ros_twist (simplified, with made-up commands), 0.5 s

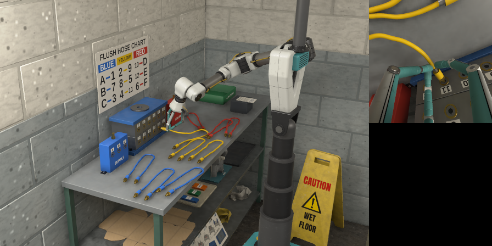R 650 -23 56, 37 -8 -93, 74 63 24, 2, tips 0 0 197, 12 9 198, -6 -3 196. Base. Camera -649 1847 1027, 50 -78 -38, -84 -54 1

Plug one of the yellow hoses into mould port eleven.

twist: {linear: {x: 0.016, y: -0.001, z: -0.006}, angular: {x: 0.00, y: 0.00, z: 0.00}}
gripper: {position: 0.060}
thumb: {thumb_x: 0.000, thumb_y: 0.000, thumb_z: 0.000}
index: {index_x: 0.000, index_y: 0.000, index_z: 0.000}
middle: {middle_x: 0.000, middle_y: 0.000, middle_z: 0.000}
cmd_vel: {linear: {x: 0.000, y: 0.000}, angular: {z: 0.000}}
